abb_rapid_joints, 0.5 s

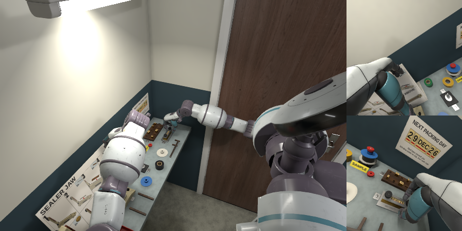R joints 9 49 4 99 40 -66 16, 611 -570 916, 0 0 -100, 98 -18 1, 14, tips 21 34 153, 23 83 154, 8 54 93. L joints 84 20 -76 102 44 -93 74, 687 -95 1150, 0 0 -100, -100 0 0, 119, tips 21 13 152, 30 -130 154, 6 -130 154. Torso joints 568. Base. Camera 224 475 1884, 26 -75 -60, -94 -34 1
T_ROB_R: MoveAbsJ [9.4,49.3,4.0,99.3,40.3,-65.6,15.8], vmax, fine, tool0;
T_ROB_R: g_MoveTo 14.3;
T_ROB_R: Set_thumb [21.4,33.7,153.0];
T_ROB_R: Set_index [23.2,82.7,154.4];
T_ROB_R: Set_middle [8.5,53.9,92.7];
T_ROB_L: MoveAbsJ [84.1,20.3,-75.6,102.0,43.9,-93.1,74.2], vmax, fine, tool0;
T_ROB_L: g_MoveTo 119.0;
T_ROB_L: Set_thumb [21.4,13.5,151.9];
T_ROB_L: Set_index [30.0,-129.6,153.6];
T_ROB_L: Set_middle [5.8,-130.1,154.5];
Set_torso [568.1];
Set_base [0.0,0.0,0.0];

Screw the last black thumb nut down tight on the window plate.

T_ROB_R: MoveAbsJ [9.6,50.6,5.0,96.2,42.9,-64.1,13.0], vmax, fine, tool0;
T_ROB_R: g_MoveTo 13.9;
T_ROB_R: Set_thumb [21.2,33.6,153.0];
T_ROB_R: Set_index [22.9,81.5,154.6];
T_ROB_L: MoveAbsJ [84.1,20.4,-75.6,102.1,43.9,-93.1,74.2], vmax, fine, tool0;
Set_base [0.1,0.0,0.0];
